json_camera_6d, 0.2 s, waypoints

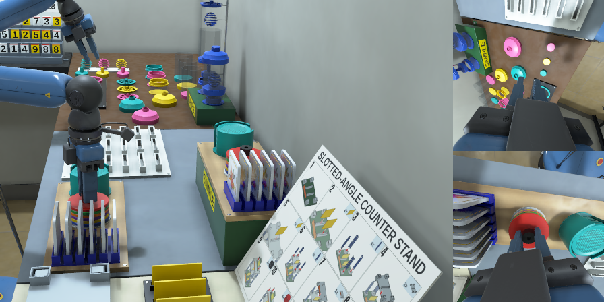R -300 91 1267, -5 93 37, -47 -35 81, 26. L -426 -299 1846, 29 80 53, -94 34 0, 22. Base. Camera 630, 5 -93 -37
{"right": {"position": [-0.300, 0.091, 1.267], "rotation": [-0.879, 0.130, -0.460, -0.475, -0.347, 0.809], "gripper": 0.026}, "left": {"position": [-0.426, -0.299, 1.846], "rotation": [0.180, 0.501, -0.847, -0.941, 0.339, 0.000], "gripper": 0.022}, "base": [0.000, 0.000, 0.000]}

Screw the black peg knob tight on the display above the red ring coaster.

{"right": {"position": [-0.300, 0.092, 1.267], "rotation": [-0.979, 0.024, -0.204, -0.199, -0.370, 0.908], "gripper": 0.000}, "left": {"position": [-0.425, -0.299, 1.846], "rotation": [0.180, 0.501, -0.847, -0.941, 0.339, 0.000], "gripper": 0.022}, "base": [0.000, 0.000, 0.000]}
